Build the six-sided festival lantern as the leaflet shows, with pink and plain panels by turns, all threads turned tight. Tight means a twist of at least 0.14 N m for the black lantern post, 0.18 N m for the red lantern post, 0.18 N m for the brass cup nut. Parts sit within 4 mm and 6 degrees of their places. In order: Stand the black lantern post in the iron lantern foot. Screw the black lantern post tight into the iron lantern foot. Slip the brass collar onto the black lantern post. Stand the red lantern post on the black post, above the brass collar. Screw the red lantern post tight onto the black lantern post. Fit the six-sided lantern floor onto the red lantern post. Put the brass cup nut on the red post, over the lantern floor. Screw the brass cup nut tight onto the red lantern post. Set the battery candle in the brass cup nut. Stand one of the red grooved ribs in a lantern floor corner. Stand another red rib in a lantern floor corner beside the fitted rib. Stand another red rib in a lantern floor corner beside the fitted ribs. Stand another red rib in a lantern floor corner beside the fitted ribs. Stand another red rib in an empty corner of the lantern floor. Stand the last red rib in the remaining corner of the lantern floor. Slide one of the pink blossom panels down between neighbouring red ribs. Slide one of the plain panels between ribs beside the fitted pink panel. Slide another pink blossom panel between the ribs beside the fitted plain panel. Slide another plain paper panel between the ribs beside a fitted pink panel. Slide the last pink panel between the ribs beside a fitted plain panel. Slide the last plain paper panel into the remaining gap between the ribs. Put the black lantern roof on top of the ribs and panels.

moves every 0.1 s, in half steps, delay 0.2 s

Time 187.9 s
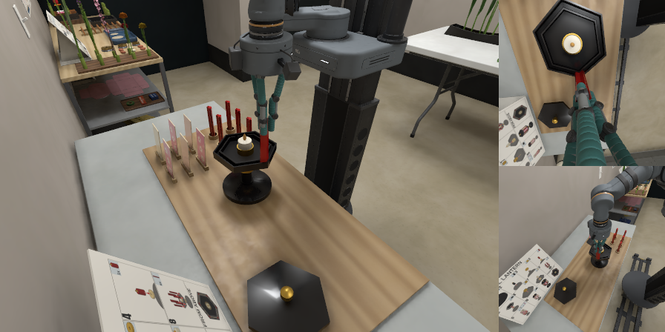C540 R503587391500600500531500595011e511497446

R500502498500500498512
hold
hold
hold
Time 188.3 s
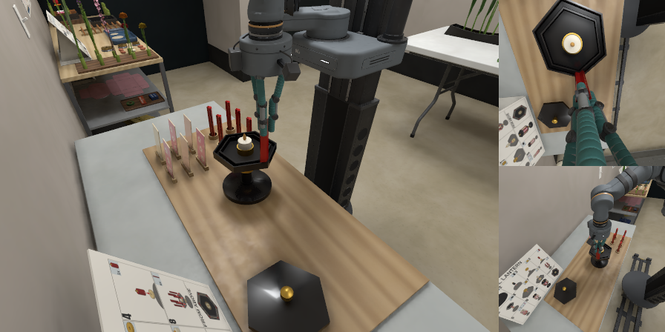C540 R503587391500600500531500595018e511497446

R500498502
hold
R500500500
hold
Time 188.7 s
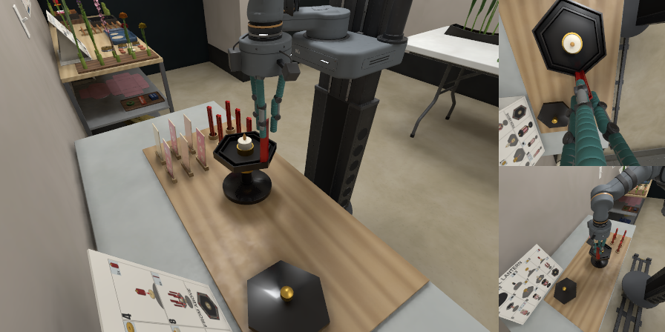C540 R503587391500600500531500595024e511497446

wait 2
R500488500500500500512
R500472500
R498450502500492500500
R498436512500482502500
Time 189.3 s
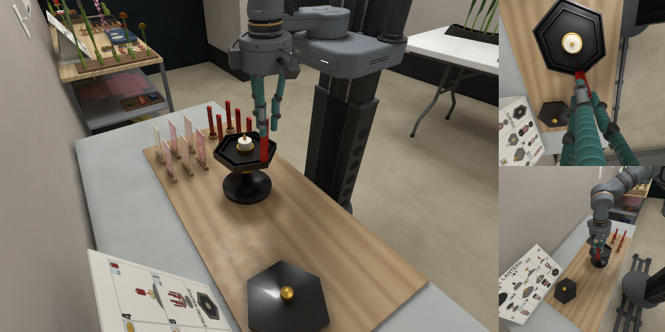C540 R503584391501600500531500595031e511496447

R493450546500466502500
R486474583500452500500
R481492602500448500500
R479500606500448500500
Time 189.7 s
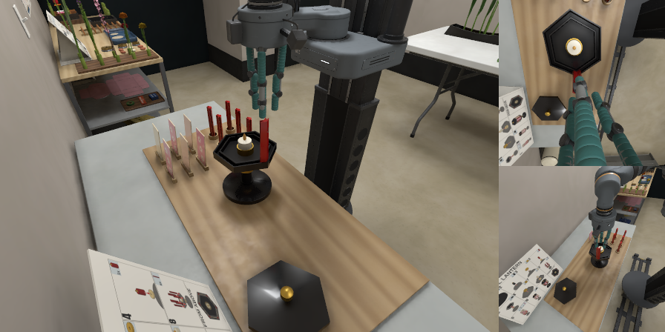C540 R502575397499600500513500599036e512490452

R483514602502448500500
R484528595502446498500
R483546589502446500500
R484560583502448500500
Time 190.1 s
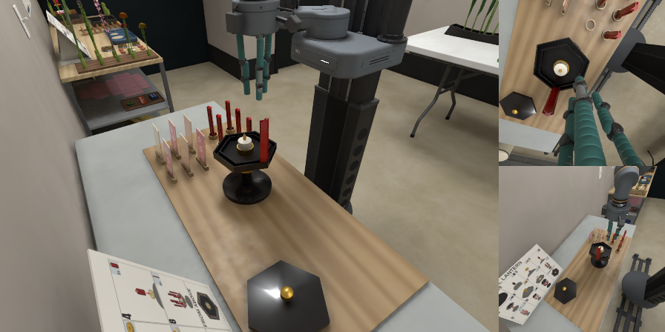C540 R498577422500600499468501595036e511481475

R487568577502448500500
R487574573502448500500
R487576573502450500500e493518521
R486574571500452500500
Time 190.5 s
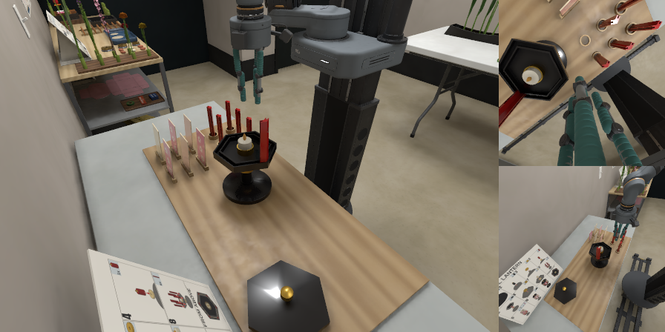C540 R495590437500600499438500578036e510481482

R489566564500456500500
R492556552500464500500
R493542531500478500500
R496528515500490500500
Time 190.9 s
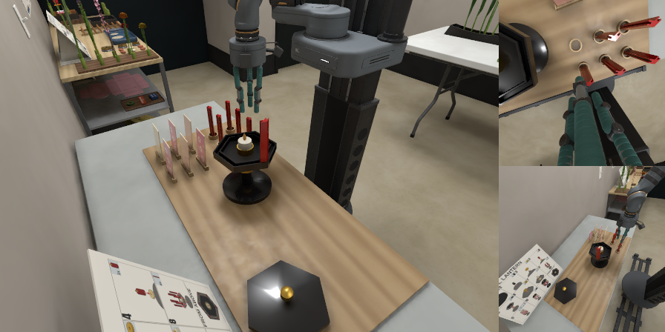C540 R492606452500600500413500550036e507486485

R499514506502496500500
hold
R500500500500500500500
hold
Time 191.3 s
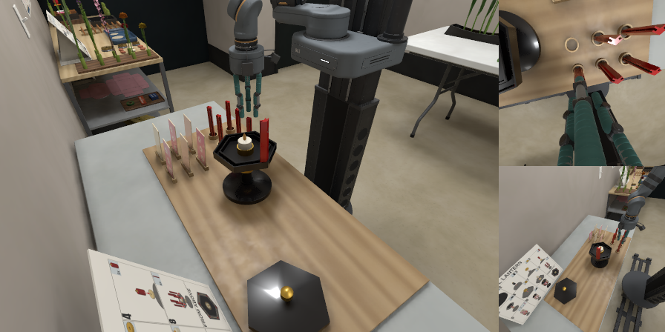C540 R492610454500600500411500546036e506488484

hold
R504508499
R506520499
R504536499
